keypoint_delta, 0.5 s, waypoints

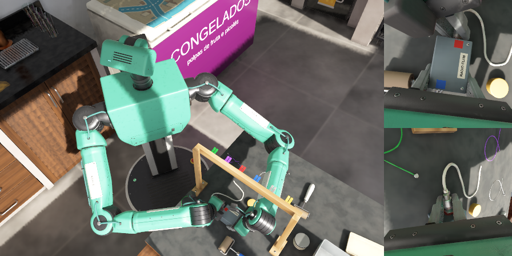R 49 1215 489, 39 80 45, 52 -59 62, 17. L 105 1221 432, -39 86 32, 65 0 76, 60. Base. Camera 2047, -5 80 60, 100 6 0

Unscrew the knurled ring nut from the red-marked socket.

R543477555415524399403568385 L500500501494502490508502505 B500500500
